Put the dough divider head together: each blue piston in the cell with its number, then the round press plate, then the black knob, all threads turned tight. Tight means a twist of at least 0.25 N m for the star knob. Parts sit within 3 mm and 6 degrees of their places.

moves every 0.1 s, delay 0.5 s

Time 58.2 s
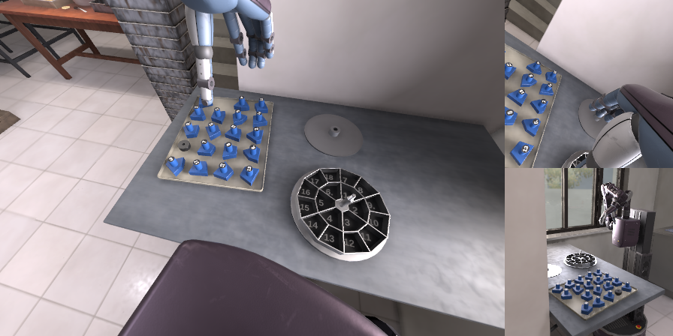C558 R493531301500600500546500589081t513490603i518589604m503590605r489590602l476588586e539477243 E527558

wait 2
Ri501500500r500491501l500498501
Rm501500500r500464495l502480506
Ri502500500m502500500r502447472l505455497
Rr502458456l506449473
Rr502482464l503469461
Rl502491469
Rl500500489
Rr500500496l501500496
Rr500500498 B500503500
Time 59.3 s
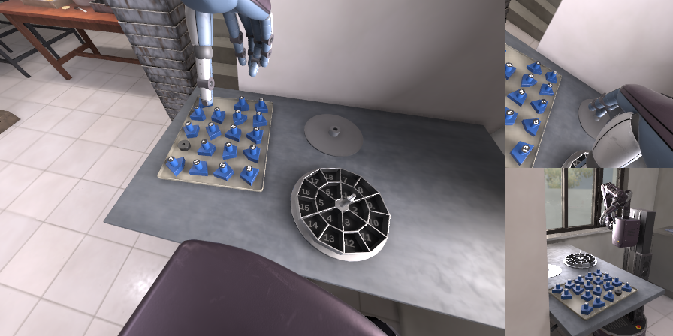C558 R493531301500600500546500589081t513490603i519589604m505590605r490541585l480552588e539477243 E527558

Rr500500498 B501510501
B502519503
B502529505
R496501503l500501500 B502538506
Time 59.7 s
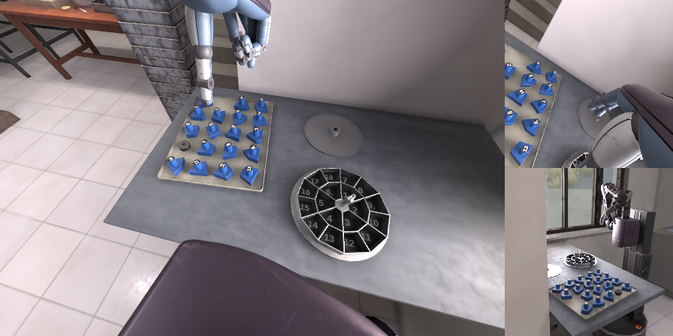C558 R493531301500600500546500589081t513489603i520589604m505590605r491533559l482532552e539477243 E527558

B503546507
B504552508
B504559509
B505563509
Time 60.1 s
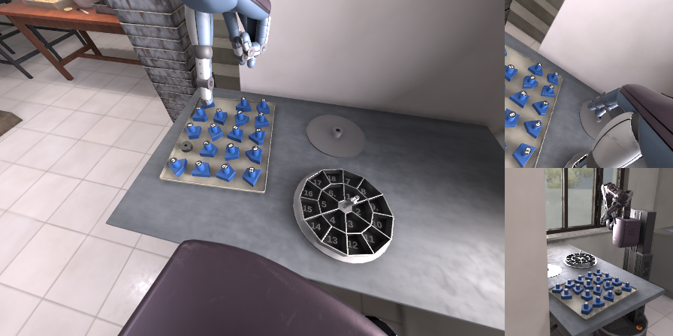C558 R493531302500600500546500589081t513489603i520589604m505590605r492533556l483532550e536477245 E527558

B505566510
B505569510
B504568510
B504567510
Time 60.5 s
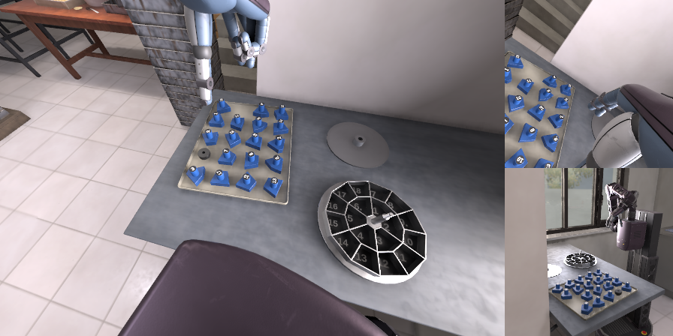C558 R493531302500600500546500589081t513489603i520589604m505590605r492533556l482533550e538477243 E527558

B504565510
B504560509
B504556508
B504550507
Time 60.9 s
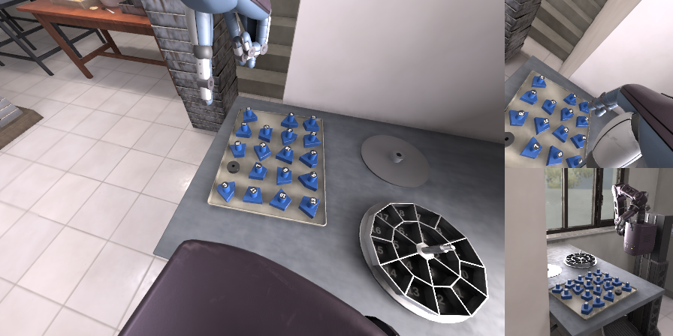C558 R493531301500600500546500589081t513489603i520589604m505590605r492533556l482533550e536477245 E527558

B503541506
B502533505
B502524504
B502515503
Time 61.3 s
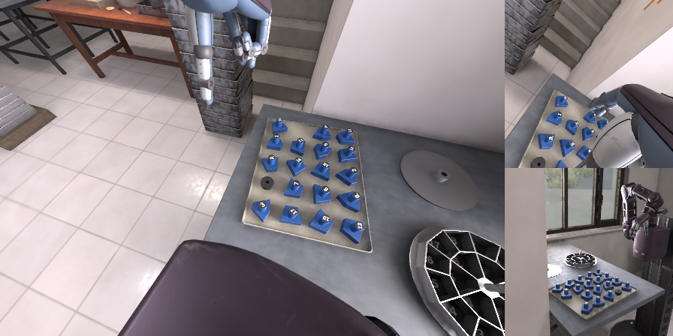C558 R493531301500600500546500589081t513489603i520589604m505590605r492533556l482533550e537477244 E527558

hold
hold
hold
hold
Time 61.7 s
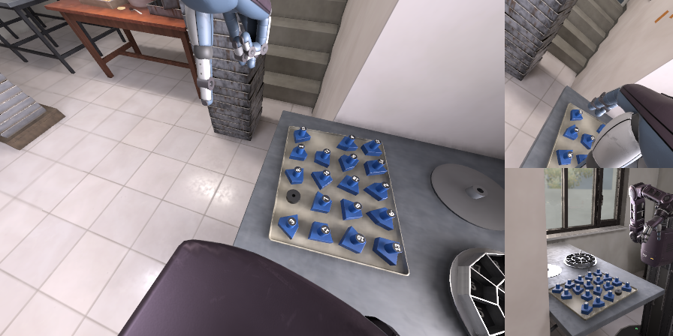C558 R494531301500600500546500589081t513489603i520589604m505590605r492533556l482533550e539477243 E527558

hold
hold
hold
hold
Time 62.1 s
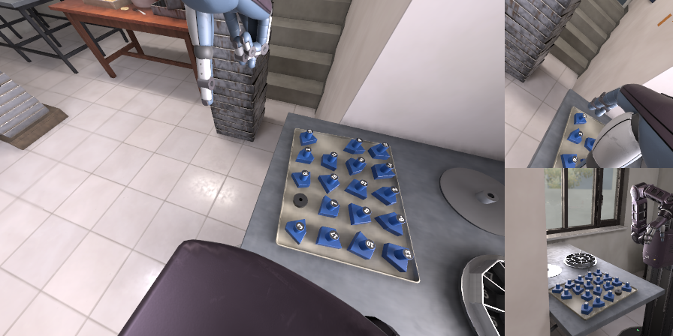C558 R493531301500600500546500589081t513489603i520589604m505590605r492533556l482533550e539477243 E527558

E497500
E480500
E450499
E416498
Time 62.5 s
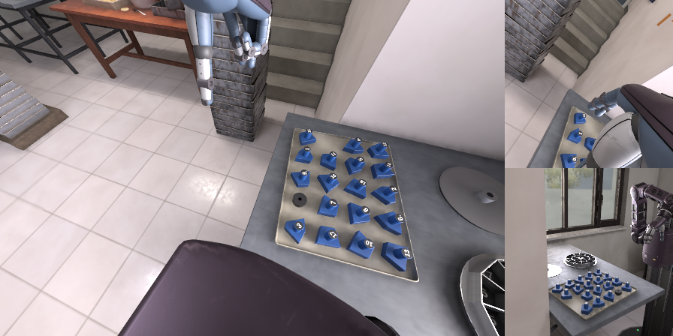C558 R493531301500600500546500589081t513489603i520589604m505590605r492533556l482533550e539477243 E527558

E389498
E376498
E378498
E397498
E430499
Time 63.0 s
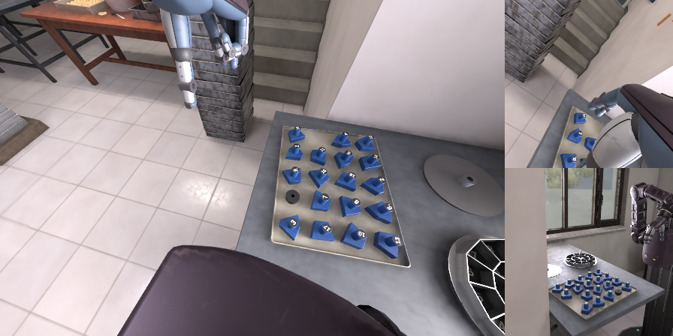C558 R481531299500600500530500595081t513489603i520589604m505590605r492533556l482533550e536477249 E517558

hold
hold
hold
hold
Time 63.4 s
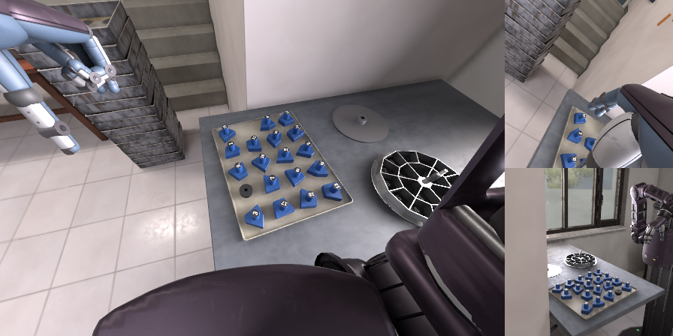C558 R449531280500600500479500598081t513489603i520589604m505590605r492533556l482533550e522477264 E487557

hold
hold
hold
hold
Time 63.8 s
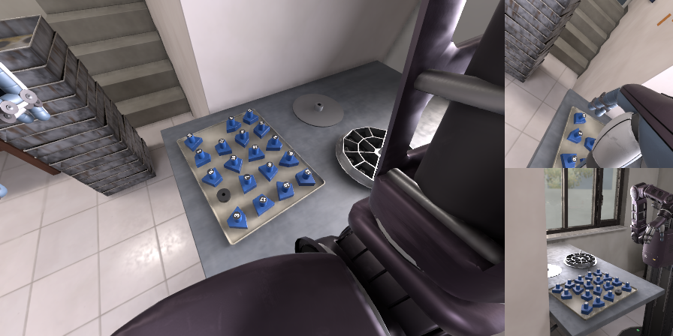C558 R443531273500600500466500594081t513489603i520589604m505590605r492533556l482533550e517477266 E480557

R500502498497500500500
R500505495493499501500e502500503
R499507491489499502500e503500505
R499509487485499502500e504501507
R499510483480499503500e505502510
R498509480476500505500e508503513
R497505478472501507500e509503515
R495501475468502509500e510504517
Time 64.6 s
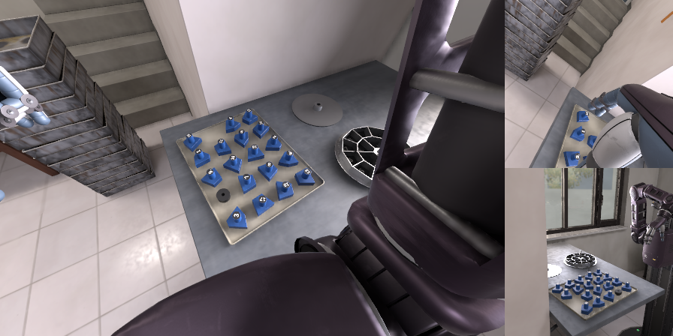C558 R443533270498600492465507593081t513489603i520589604m505590605r492533556l482533550e518477267 E480557

R492494474464504511500e511505519
R489487477461508513500e512506521
R486479482459511515500e514507523
R483472491458515516500e515509524
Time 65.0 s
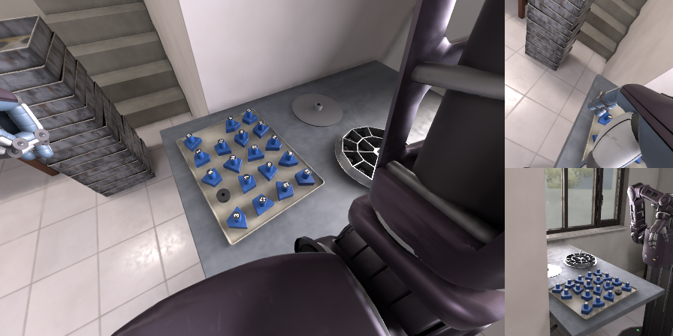C558 R442536262492592461464534587081t513489603i520589604m505590605r492533556l482533550e520478272 E480557

R480465504457521517500e516511525
R479463520457526517500e517512525
R481465537458531515500e518513525
R483472555458536512500e519515525
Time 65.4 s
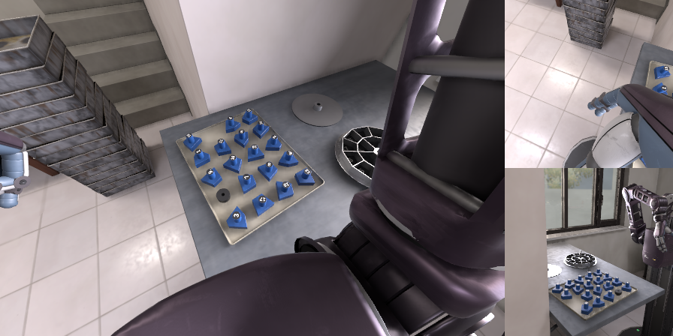C558 R438532252476563426462564567081t513489603i520589604m505590605r492533556l482533550e525480280 E480557

R489484570459540508500e519517524
R497499582460544503500e520518523
R507517589461546497500e520518522
R519537591462547491500e520519520
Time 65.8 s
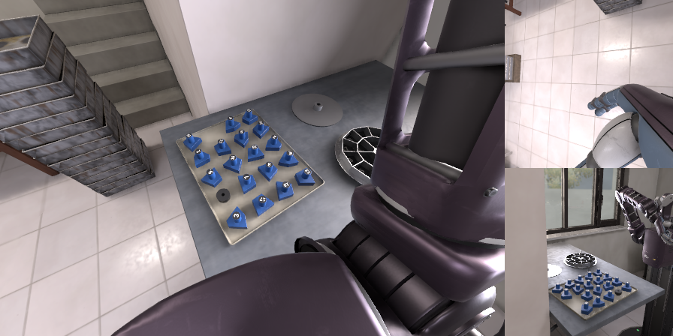C558 R429516255443505418459585534081t513489603i520589604m505590605r492533556l482533550e532485289 E480557

R532556584463546485500e520520519
R544570571463544479500e520520517
R555579553463540475500e519520515
R563584533463536471500e519520512
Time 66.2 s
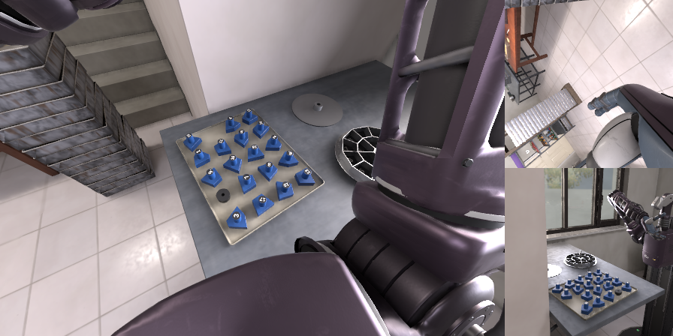C558 R425510286411465471462592506081t513489603i520589604m505590605r492533556l482533550e539491299 E480557

R568583513463531469500e517519511
R569576494463526468500e516519510
R568565478464521469500e515519509
R565553466464516470500e514518507
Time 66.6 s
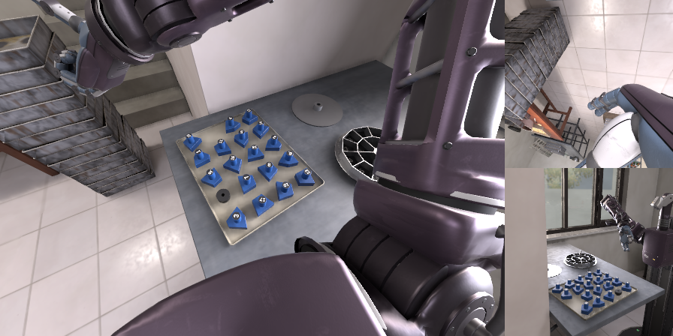C558 R440535321410491544478594475081t513489603i520589604m505590605r492533556l482533550e548500306 E480557

R559540459465512472500e513516506
R552528457468509475500e511515505
R544517458470506479500e511514504
R537509462473504482500e509512503
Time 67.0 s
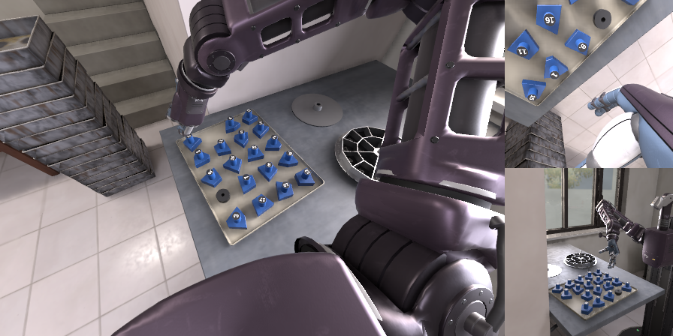C558 R468569325443552564496576435081t513489603i520589604m505590605r492533556l482533550e555508310 E480557

R529503468477503485500e507511503
R522499473481502488500e506509502
R516498479486501492500e505506501
R510498486491500495500
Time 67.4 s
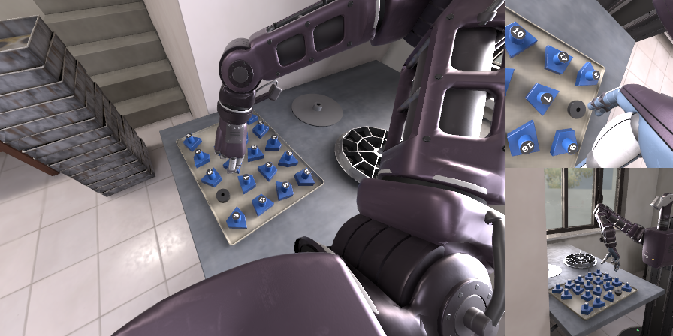C558 R493585308478591536505538408081t513489603i520589604m505590605r492533556l482533550e561514312 E480557

R505499493495500497500
R501499497
hold
hold
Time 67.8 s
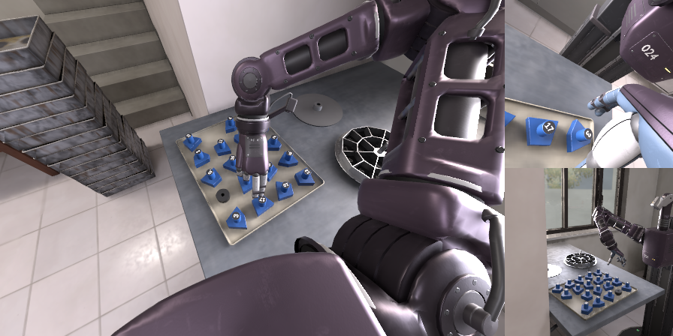C558 R505586295496600507506507400081t513489603i520589604m505590605r492533556l482533550e564518312 E480557

hold
hold
R498500499
hold
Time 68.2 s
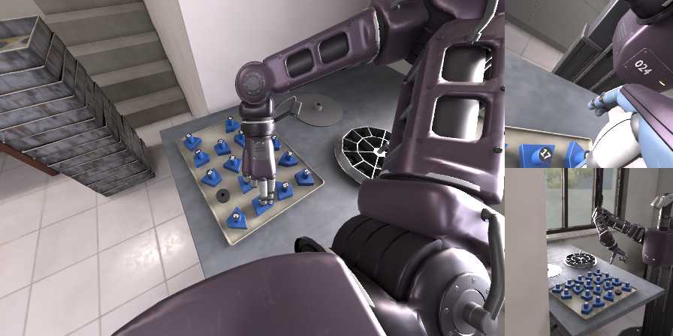C558 R508586292500600500506500400081t513489603i520589604m505590605r492533556l482533550e564519313 E480557

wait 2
R499507499t500509501i500488501m500491500
R499517499t500512501i500485501m500488500
R499528499t500514501i500487500m500488500
R500534499t500512500i500489500m500488500
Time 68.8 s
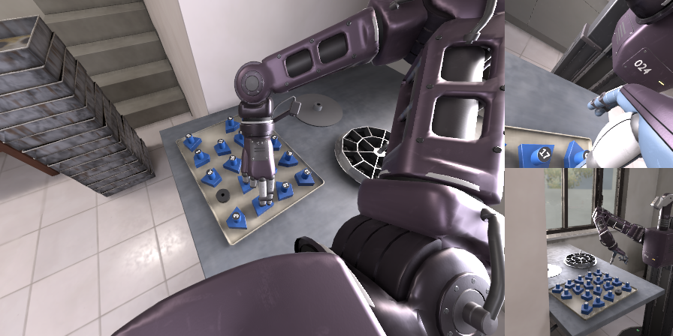C558 R507586292500600500506500400081t513489603i520589604m505590605r492533556l482533550e564518313 E480557

R500533499t500512500i500490500m500488500e497523509
R499526499t500506500i500495500m500489500e498520507
R499517499t500504500i500496500m500495500
R499509499500500500500t500503500m500497500
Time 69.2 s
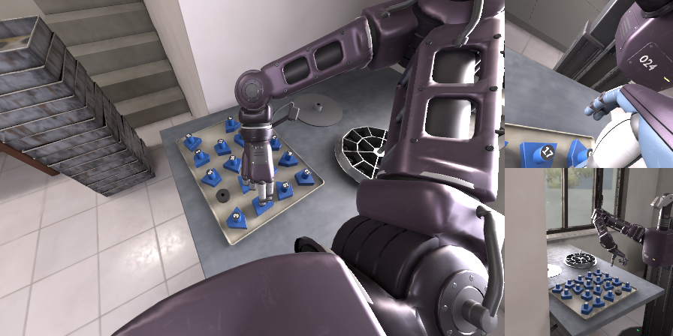C558 R507592292500600500506500400063t513501605i520574605m505578605r492533556l482533550e562522315 E480557

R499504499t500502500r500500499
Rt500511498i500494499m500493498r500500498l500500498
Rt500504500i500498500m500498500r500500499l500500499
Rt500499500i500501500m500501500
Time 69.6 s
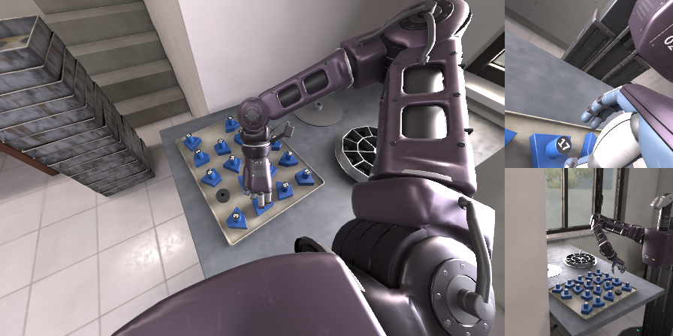C558 R507603292500600500506500400041t513512605i520565605m505565605r492533556l482533550e561529318 E480557

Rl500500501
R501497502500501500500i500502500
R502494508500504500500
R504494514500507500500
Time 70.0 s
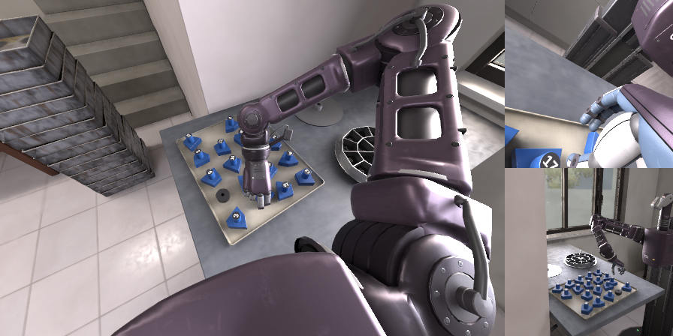C558 R507604292500600500506500400029t513519604i520561605m505561604r492533555l482533549e560530318 E480557

R505498518500509500500
R504502516500508500500
R502505509500505500500
R500504503
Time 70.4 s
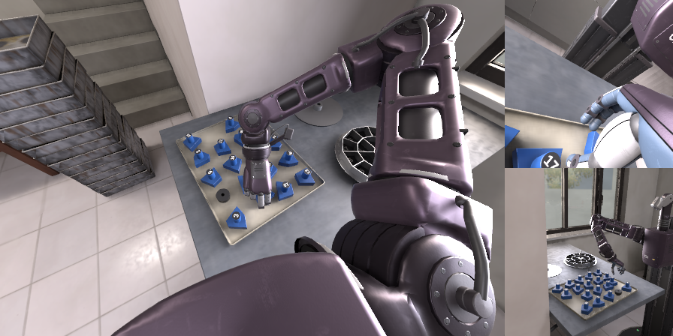C558 R508603294500600500503500400037t513514604i520564605m505564605r492533555l482533550e562530317 E480557

hold
hold
hold
hold
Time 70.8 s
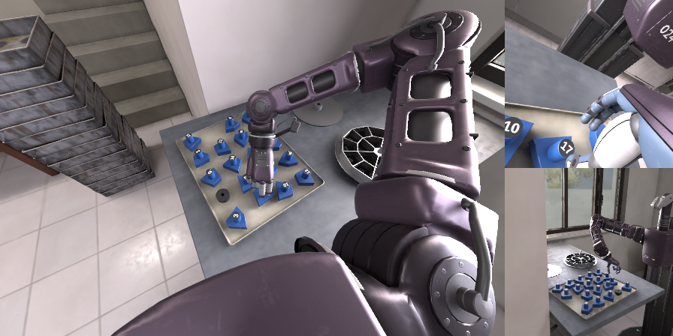C558 R509603299500600499494499400037t513514604i520564605m505564605r492533555l482533550e566531316 E480557

R499508499
R498515499t500501500i500499500m500499500
R498521499t500506500i500498500m500498500l500500499
R499522499t500505500i500495500m500496500l501500500
R500518499t500505500i500495500m500496500e499515503
R499513499t500504500i500495500m500496500
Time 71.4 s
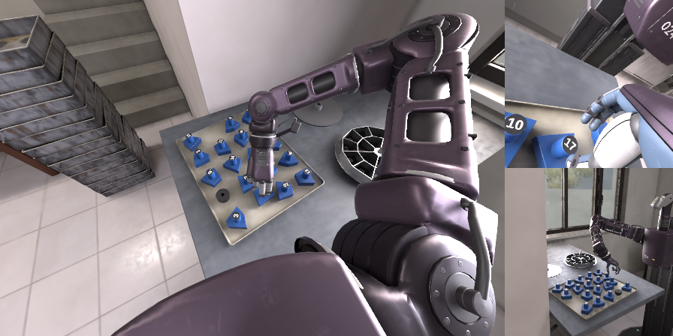C558 R510604300500600499493499400037t513514604i520564605m505564605r492533555l482533550e566532316 E480557

R499506499t500504500i500495500m500496500
R499502499t500504500i500495500m500496500
Rt500504500i500495500m500496500
Rt500499500i500499500m500496500
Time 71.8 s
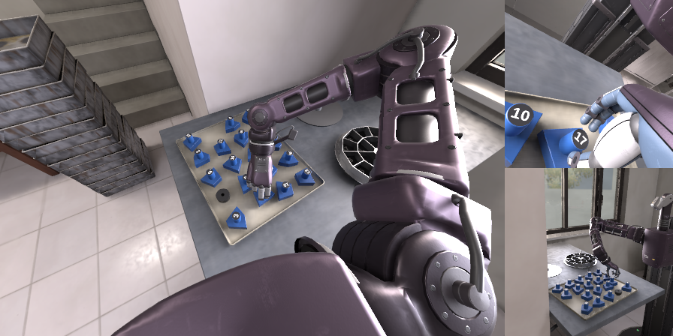C558 R509613299500600499494499400029t513519604i520560605m505561605r492533555l482533550e565538318 E480557

Rm500498500
R499494499t500505499i499497499
R499483499t500508498i499496499r500500498l500500498
R502468500t500507498
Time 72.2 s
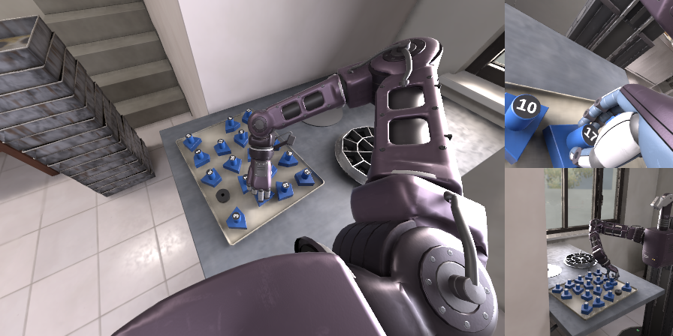C558 R509615300500600499493499400020t513523605i520555606m505556605r492533555l483533550e565539318 E480557

R507453503t501505499m500499499r500500498l500500498e517477488
R514451507500508500500t501505499i500496499m500498499r500501498l500500498e529478481
R522461512500520499500e541487474
R525475514500530499500t501506499r500501498l500501498e547500470
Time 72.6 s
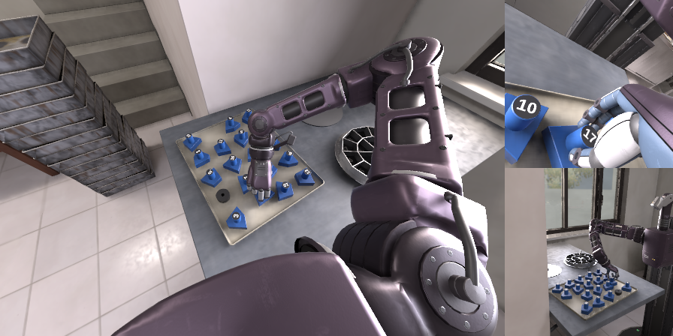C558 R509612299500600499493499400019t512523604i520554605m505555605r492533555l482533549e565538318 E480557

R524485514500534499500e545507469
R522492513500535500500i499496499r500501498e541511468
R521495512500535500500e538517467
R521496512500535500500e536524466
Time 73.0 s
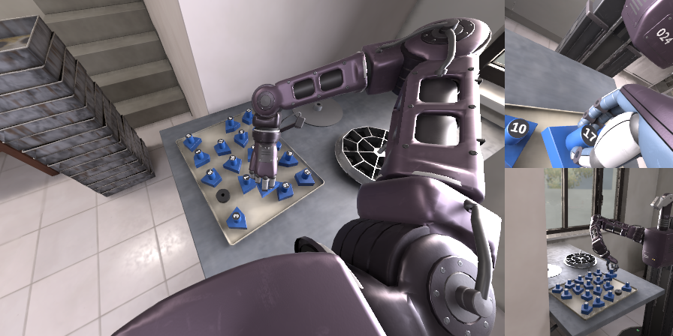C558 R515595303500600500482500402019t512523604i520554605m505555605r492534552l482533547e576531311 E480557

R523498513500536499500
R524499514500535499500
R524499514500535500500
R524499514500535500500
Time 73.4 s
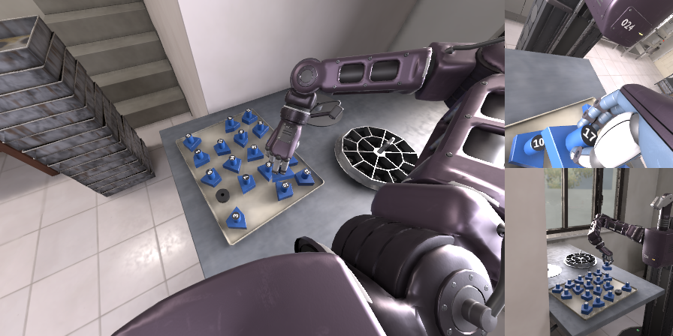C558 R523591308499600500443500418019t513523604i520554605m505555605r492535550l482534546e593535298 E480557

R526500515500535499500
R528499516500535499500
R529499518501536499500
R531500518501535500500
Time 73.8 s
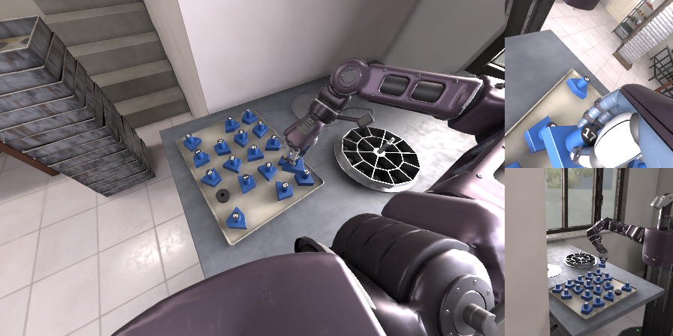C558 R534590314499600500408499461019t513523604i520554605m505555605r492535550l482534545e605546284 E480557

R533500519500535500500
R536500521500535499500
R539499524500535499500
R544499527500534499500
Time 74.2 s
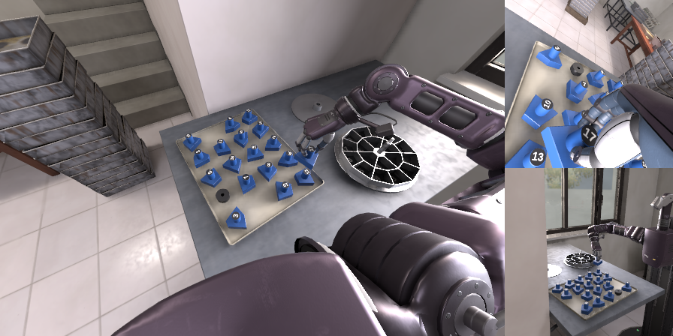C558 R545590321500600500401500510019t513523604i520554605m505555605r492535550l482534545e610556271 E480557

R550500530500533499500e501505492
R553504532501527499500e500503498
R552511532501518499500e499499506
R542520526500510499500e499497507
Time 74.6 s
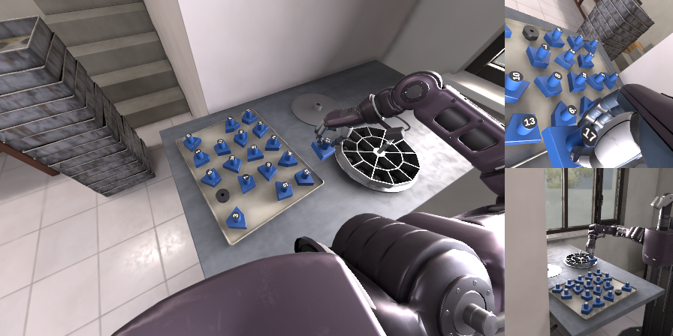C558 R560590329500600500417500556019t513523604i520554605m505555605r492535550l482534545e612561262 E480557

R526529517e499499505
R511530507
R503522502
R499512500
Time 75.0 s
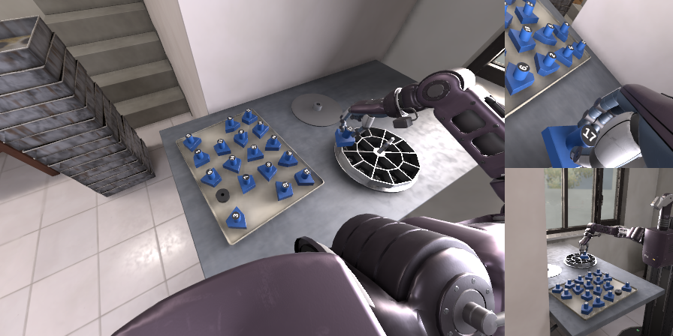C558 R579591340499600500442500581019t513523604i520554605m505555605r492535550l482534545e612561260 E480557

R498504500
hold
hold
hold
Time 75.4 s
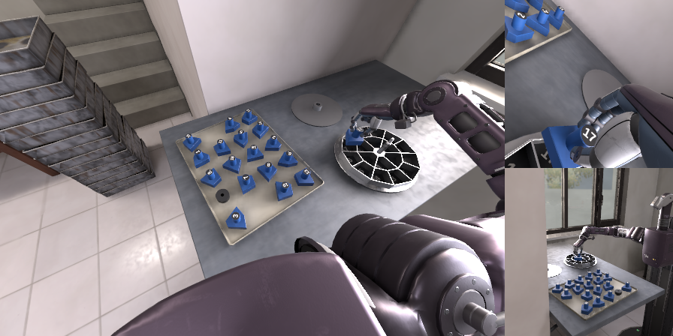C558 R589603346500600500447500585019t513523604i520554605m505555605r492535550l482534545e611561262 E480557

hold
hold
hold
R499499500
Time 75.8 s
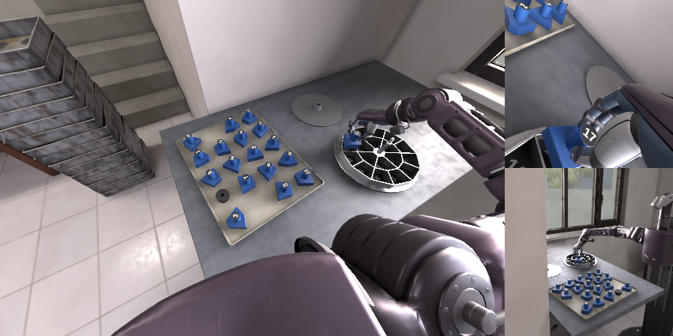C558 R589604346500600500447500585019t513523604i520554605m505555605r492535550l482534545e612561262 E480557

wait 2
R500501500501501501500
R501503499502502502500
R501506498501501502500
R500507499
R499510500
R499513500
R499513499
